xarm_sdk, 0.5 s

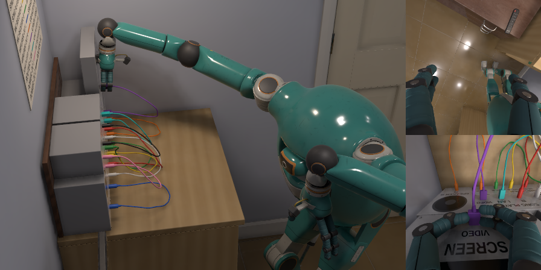R 480 -686 226, 13 -3 -99, 38 93 2, 14, tips 0 -15 128, 12 16 130, -12 16 131. L 363 313 262, 0 0 -100, 0 -100 0, 126, tips 0 75 145, 12 -74 147, -12 -74 147. Base. Camera 1128 1046 1305, -43 -69 -58, -85 53 -1
right.set_servo_cartesian([480.0, -686.2, 226.2, 178.8, 7.8, 157.7])
right.set_gripper_position(95)
right.move_thumb(0.0, -14.8, 127.9)
right.move_index(11.5, 16.5, 130.4)
right.move_middle(-11.5, 16.3, 130.7)
left.set_servo_cartesian([363.2, 312.6, 262.0, 179.8, -0.2, 0.1])
left.set_gripper_position(850)
left.move_thumb(0.0, 75.1, 145.4)
left.move_index(11.5, -74.0, 146.6)
left.move_middle(-11.5, -74.0, 146.6)
base.move(0.0, 0.0, 0.0)

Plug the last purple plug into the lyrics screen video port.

right.set_servo_cartesian([478.3, -684.9, 236.3, 178.7, 8.3, 157.8])
right.set_gripper_position(132)
right.move_thumb(0.0, -17.7, 128.0)
right.move_index(11.5, 18.9, 130.4)
right.move_middle(-11.5, 19.0, 130.6)
left.set_servo_cartesian([365.8, 311.1, 261.4, 179.9, -0.1, 0.1])
base.move(0.3, -0.2, 0.0)
